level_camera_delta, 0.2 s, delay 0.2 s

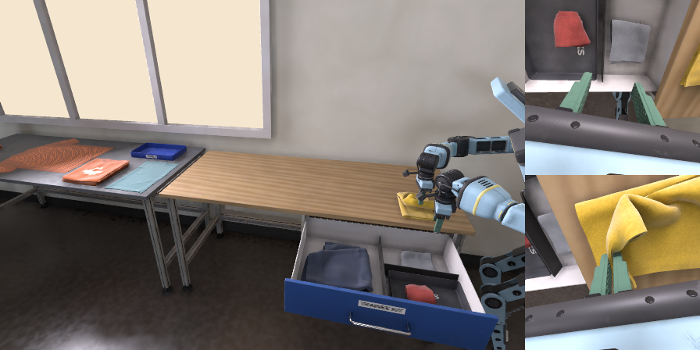R 742 774 1252, 0 100 -6, 25 6 97, 5. L 672 717 989, 7 99 13, 39 -14 91, 57. Base. Camera 1031, -1 44 90, 100 3 0

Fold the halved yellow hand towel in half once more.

R497529487501500500499 L500500500 B500500500
